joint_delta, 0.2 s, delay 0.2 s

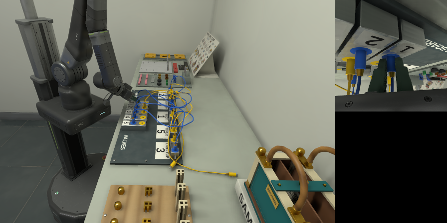R joints -8 38 129 100 43 -163, 296 195 55, 19 71 -68, -97 25 -1, 12. Torso joints 490. Camera 946 -493 570, -46 71 -53, 82 57 4

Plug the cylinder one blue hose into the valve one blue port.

R504500502502505493515
